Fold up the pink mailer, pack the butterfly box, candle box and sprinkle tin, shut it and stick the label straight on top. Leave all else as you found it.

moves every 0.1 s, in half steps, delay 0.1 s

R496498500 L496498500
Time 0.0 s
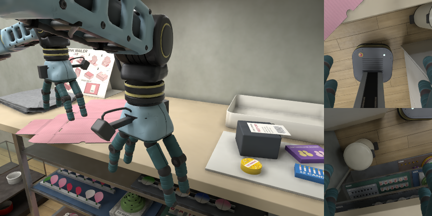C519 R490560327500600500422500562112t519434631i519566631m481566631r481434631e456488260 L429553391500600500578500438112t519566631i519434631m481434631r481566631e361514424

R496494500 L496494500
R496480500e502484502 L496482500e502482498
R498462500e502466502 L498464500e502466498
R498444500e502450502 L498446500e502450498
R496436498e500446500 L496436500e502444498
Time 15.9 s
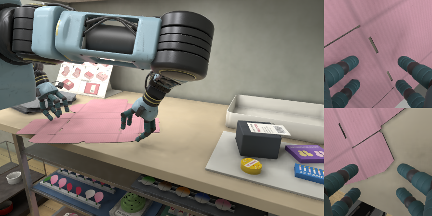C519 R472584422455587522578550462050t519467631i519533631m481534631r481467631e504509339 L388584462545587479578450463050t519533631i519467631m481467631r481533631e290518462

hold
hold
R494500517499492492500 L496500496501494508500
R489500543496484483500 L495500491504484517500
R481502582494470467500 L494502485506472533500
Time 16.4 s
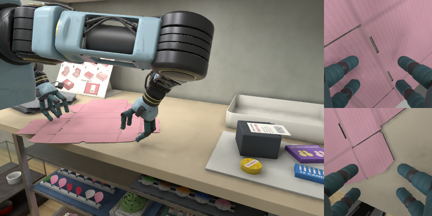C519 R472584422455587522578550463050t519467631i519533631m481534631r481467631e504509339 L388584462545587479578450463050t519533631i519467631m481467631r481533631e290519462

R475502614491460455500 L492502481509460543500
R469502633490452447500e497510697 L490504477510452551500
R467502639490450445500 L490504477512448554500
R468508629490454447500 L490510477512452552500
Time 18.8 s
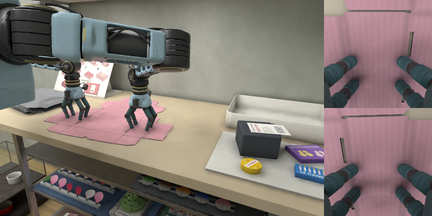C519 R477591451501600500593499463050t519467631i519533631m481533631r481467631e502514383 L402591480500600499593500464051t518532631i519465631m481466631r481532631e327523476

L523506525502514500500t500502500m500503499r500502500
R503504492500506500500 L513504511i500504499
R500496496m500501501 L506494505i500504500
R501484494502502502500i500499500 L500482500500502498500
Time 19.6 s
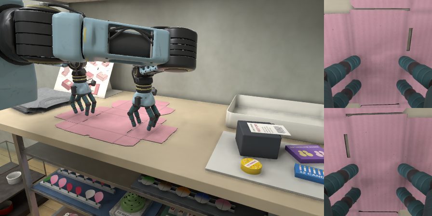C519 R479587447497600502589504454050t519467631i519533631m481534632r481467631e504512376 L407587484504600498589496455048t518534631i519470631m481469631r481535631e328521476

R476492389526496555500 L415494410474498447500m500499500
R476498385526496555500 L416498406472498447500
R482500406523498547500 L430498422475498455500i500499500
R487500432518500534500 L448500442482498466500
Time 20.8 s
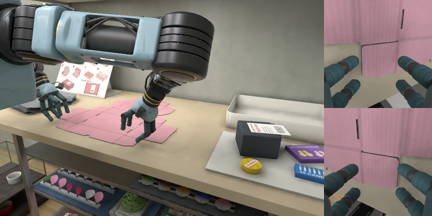C519 R472584422455587522578550462050t519467631i519533631m481533631r481467631e504509339 L389584463545587479578450463050t518533631i519467631m481467631r481534631e290520462

R490528503 L518528500
R489522505 L518522498
R487510505500502500500 L515508496
R486500502 L511500493
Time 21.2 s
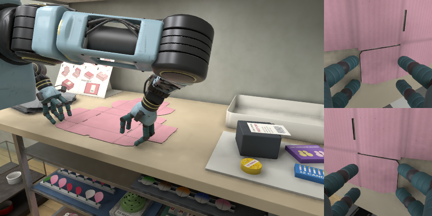C519 R471588423455587522578550462049t519467631i519533631m481533631r481467631e504510341 L391588463545587478578450462049t518533631i519468631m481468631r481534631e293522463

R483492504i500501500 L511492491
R485480504 L513480491
R483462506i500501500 L515464492i500499500m500499500
R481446508 L517446490
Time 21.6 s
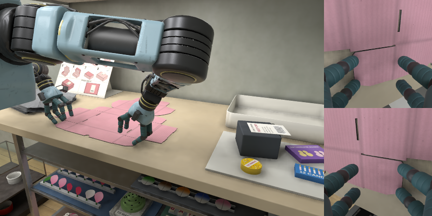C519 R469588423456587522578550461050t519467631i519533631m481533631r481467631e505510341 L393588462544587478578450462050t518533631i519467631m481467631r481534631e294523464

R470434513i500498500 L526436485
R458432520i500496500m500496500 L539432476i500504500m500505500
R466452514i500494500m500494500 L532452481i500506500
R494488501i500492499m500493500 L504486496i500507500m500508500
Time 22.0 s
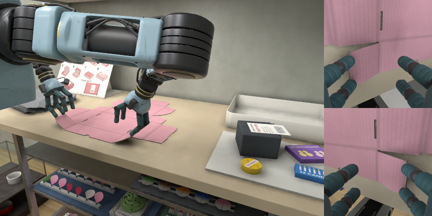C519 R466577425456587522578549461055t519467631i519538631m481538631r481467631e505509341 L397578460544587479578451461055t518533631i519462631m481461631r481534631e297521466

R526526485m500492500 L472524513i500508500m500509500
R547548475i500492499m500493500 L451548523i500508500m500509500
R545560475i500495500m500494500 L451562521i500506500m500507500
R528564483i500500501m500499500 L468566513i500501500m500501500
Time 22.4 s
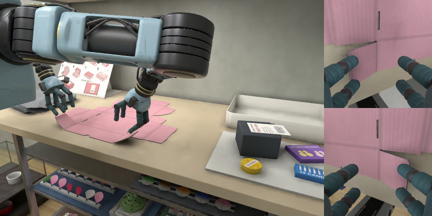C519 R467578424455587522578550461048t519467631i519532630m481532631r481467631e504509340 L395578461544587478578451461049t518533631i519468631m481468631r481534631e295521465

R503556494i500503501m500502500 L492556501i500498500m500497500
R483536506m500503500 L513536491i500497500e519514508
R472514515m500503500 L528514485e525508515
R466498516 L532498481
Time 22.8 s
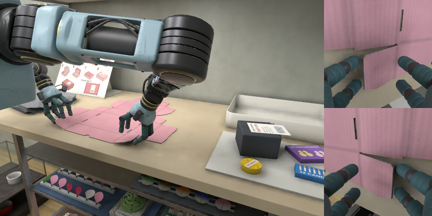C519 R470588423455587522577550461049t519467631i519532631m481531631r481467631e504510341 L392588462545587478578450462048t518533631i519469631m481469631r481534631e294523464

R464482514 L532482479i500498500m500498500
R466458514 L530460481i500498500
R462440518 L536440480i500499500
R447432524e507488525 L549434473
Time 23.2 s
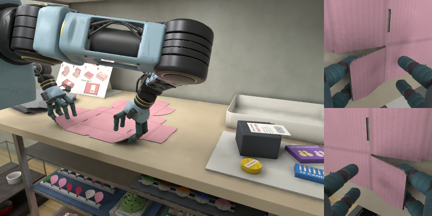C519 R465586426455587522577550461050t519467631i519533631m481533631r481467631e505511344 L398586459544587478578450461050t518533631i519467631m481467631r481534631e298524466

R430444531502500502500 L566444465498500496500
R419464537505500509500 L577464458495500491500i500501500
R417490539508500517500 L581490459492500483500
R421516538513500526500i500497499 L575514458487500474500
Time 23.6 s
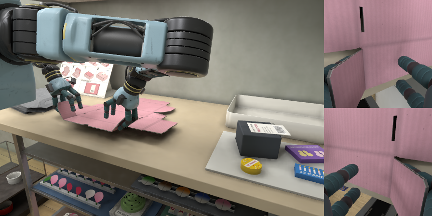C519 R455576431455586523577551461053t519467631i519536631m481534631r481467631e506510349 L407577455546586477577449462053t518533631i519464631m481466631r481534631e306524470

R428536532517498532500i500489499m500492500 L567536461485500468500i500512500m500507500
R439550526518498534500i500479500m500483500 L554550466484500466500i500517500m500510500
R449546521517500530500i500464502m500464503 L543550471485502470500i500524501m500516501
R477538510m500471500 L522538486i500519499m500515500
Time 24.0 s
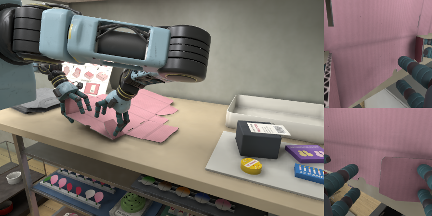C519 R444580436443577528569564466064t519467631i519547630m481552630r481467631e506514355 L418580449557577472569436466059t518533631i519458631m481459631r481534631e311530470

R485514508505502509500i500494500m500477500 L519498490497500494500i500520499m500520500
R497474508500500498500i500503501 L516462498503498506500i500518498m500517499
R513428509495500487500i500507501m500504501 L504424515510498515500i500508499m500502500e519456524
R526404517490500479500i500507501m500510501 L496402534512500521500i500504499m500497500e529440531
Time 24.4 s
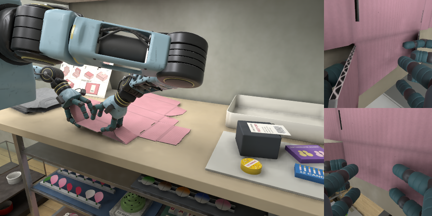C519 R441582438439573530565568467044t519467631i519527630m481522630r481467631e506516357 L422582448562572469565431468044t518533631i519473631m481472631r481534631e312533469

R559414533490500477500i500506501m500511501 L486414571512500523500i500500499m500494500
R599450551490500481500i500504501 L478452612510500519500i500498500
R632486565493500487500i500501500 L470488644506500515500i500495501m500497500
R647508568495500491500i500499500 L467508659505500511500i500494501
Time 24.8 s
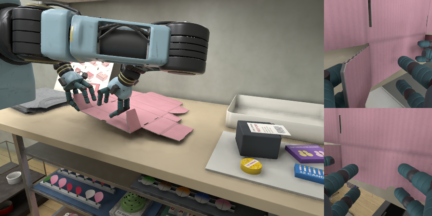C519 R447569442448581527572559464050t519467631i519534631m481531631r481467631e507511359 L421570455553580474572440464041t518533631i519476630m481469631r481534631e315524473

R651516569497500492500e497500548 L464514663505500509500i500494501
R652518567497500490500 L464518661505500509500i500495501
R643530570497502490500 L471530656505500509500i500496500
R626552576 L484552647
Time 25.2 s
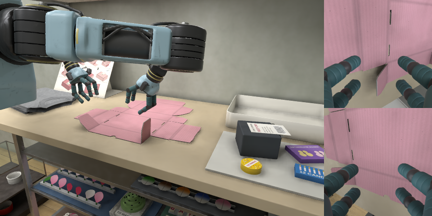C519 R475571455452585523576553462050t519467631i519534631m481533631r481467631e506511367 L415571485547585476576447463048t518533631i519469631m481467631r481534631e316522474

R603568574499502494500 L498568627
R573570564 L507572599
R546556543 L507556563
R520532520 L503532530
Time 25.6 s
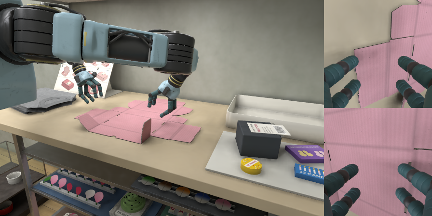C519 R494580468454586522577551461050t519467631i519533631m481533631r481467631e502516382 L413580508545586476577449462050t518533631i519467631m481467631r481534631e327524475

R508512505
R500502498 L498504498504500500500
hold
hold
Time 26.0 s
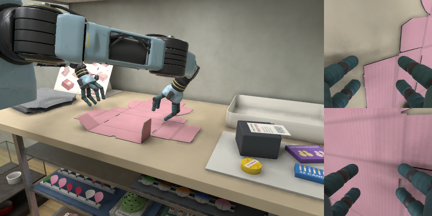C519 R497584470455586523577550461050t519467631i519533631m481533631r481467631e500518386 L414584512545586477577449462050t518533631i519467631m481467631r481534631e331526475

L498500500
hold
R499496494498500498500 L505492494
R502492486497500494500 L519482488500498500500
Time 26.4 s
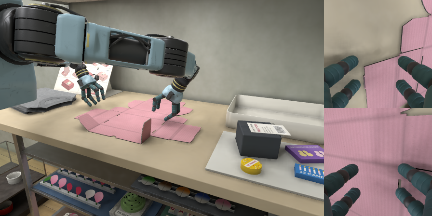C519 R497585471455587523577550461050t519467631i519533631m481533631r481467631e500518387 L414585512545586477577450461050t518533631i519467631m481467631r481534631e331526475

R505486470492498483500 L543468477
R509478453487498470500 L564452463500496500500
R513470437480498460500 L568444445
R516466427477498453500 L554448427500496500500
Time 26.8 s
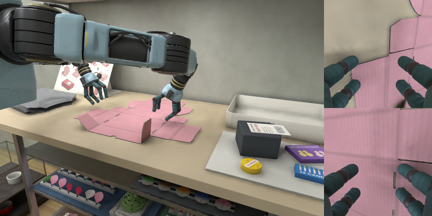C519 R498583467463591519581542460050t519467631i519533631m481533631r481467631e502515383 L420581509545586478578450462050t518533631i519467631m481467631r481534631e334524475

R516468425477498453500 L522462410
R514476431479496455500 L485478396
R510498445482498464500 L456492385
R504524460485498474500e500494498 L441498379
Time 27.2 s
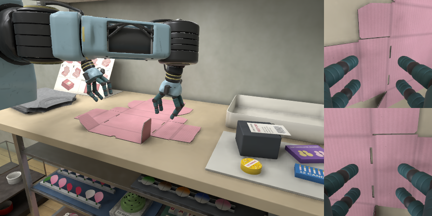C519 R502578455488599507589514457050t519467631i519533631m481533631r481467631e505508375 L426573496545587479579450464050t518533631i519467631m481467631r481534631e331522476

R503548476490500485500e497506510 L435502376
R499564488e494516517 L435504374
R501562494e494520515 L444518383
R498548498e495518513 L462538401
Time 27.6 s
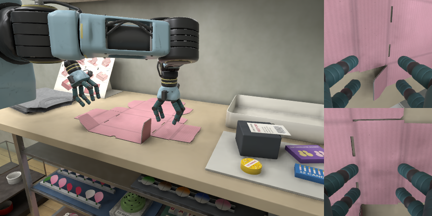C519 R503583449499600500590501457050t519467631i519533631m481533631r481467631e505508375 L418573478546587480579450464050t518533631i519467631m481467631r481534631e316522474

R498532498e497510510 L484556430
R498518500 L501560458
R500510500 L506548481
L505528492500500500500
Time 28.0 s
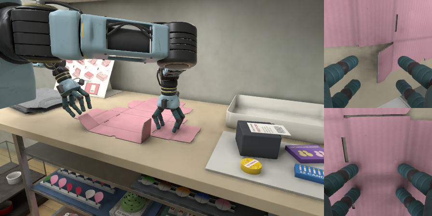C519 R503591449500600500590500457050t519467631i519533631m481533631r481467631e504510377 L413581462546586479579450464050t518533631i519467631m481467631r481534631e311525472

hold
hold
Ri500499500
hold
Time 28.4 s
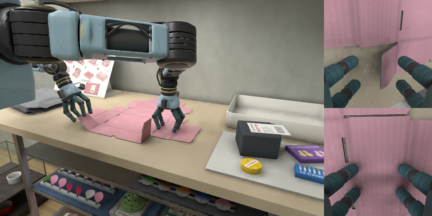C519 R503591449500600500590500457050t519467631i519533631m481533631r481467631e504510377 L413585461546586479579450464050t518533631i519467631m481467631r481534631e312527471

Rt500499500
hold
L502498500
L502498502
hold
Rm500501501r500500501
hold
Rt500499501
hold
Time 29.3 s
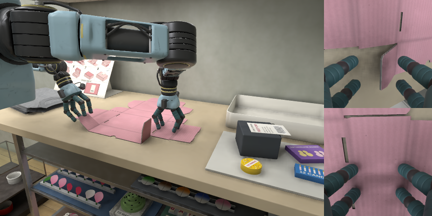C519 R503591449500600500590500457051t519467631i519534631m481533631r481467631e504510377 L413584461546586479579450464050t518533631i519467631m481467631r481534631e313527471

Ri500498500
R498508500i500499500 L498500500
R494508499 L496500500 B501498500
R490508501t500500499i500501500 L492500501 B501496500
R488508501r500499500 L488500501 B502494500
R486508500 L486500500 B502493500
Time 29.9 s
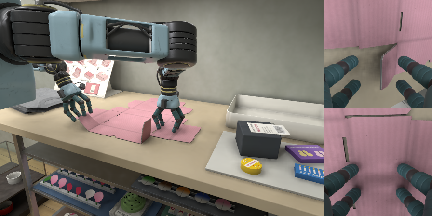C519 R503591449500600500590500457049t519467631i519533631m481533631r481468631e505510377 L413584461546586479578450464050t518533631i519467631m481467631r481534631e313527471

R482508502r500499500 L482500502e482490498 B503492500
R478506502m500501500 L478500502 B503491500
R474506503 L474500503 B504489500
R472506503t500500501 L472500503 B504488500
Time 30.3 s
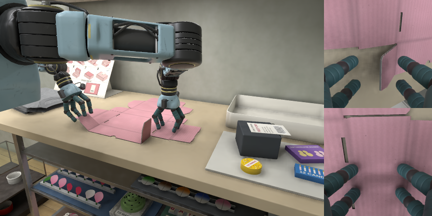C519 R503591449500600500590500457049t519467631i519533631m481532631r481467631e508510378 L414584461546586479579450464050t518533631i519467631m481467631r481534631e313526470

R470506503 L470500503 B504487500
R468506502 L468500502 B504486500
R463506504m500502500 L463500504 B505485500
R463506504 L463500504 B506485500
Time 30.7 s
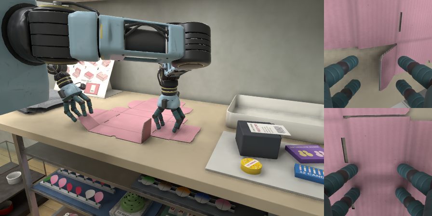C519 R503591449500600500590500457050t518467631i519533631m481532631r481466631e513511378 L414584461546586479578450464050t518533631i519467631m481467631r481534631e314525468

R461506504 L461500504 B506484500
R459506504t500501500 L459500504 B505484500
R459506504 L459500504 B505484500
R459506504r500501500 L459498504 B505484500
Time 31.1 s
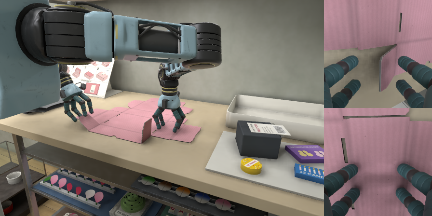C519 R504591449500600500590500457050t518466631i519533631m481533631r481466631e520511379 L414585461546586479579450464050t518533631i519467631m481467631r481534631e314523464

R457506503 L459498506 B506483500
R459506504 L459498504 B506483500
R460506502 L461500504 B506484500
R464506502 L461502504 B505485499
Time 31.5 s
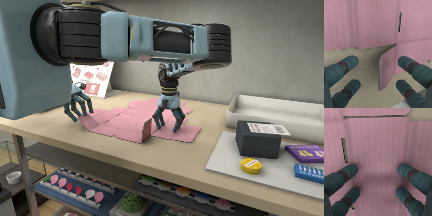C519 R504591449500600500590500457050t518467631i519533631m481533631r481467631e526511380 L414584461546586479578450464050t518533631i519467631m481467631r481534631e315521460

R464506502t501501500 L462500502 B505486499
R466506502m500501501 L464500502 B504486500
R468506501r500501500 L468500502 B504487500
R470506501 L472500503 B504488500
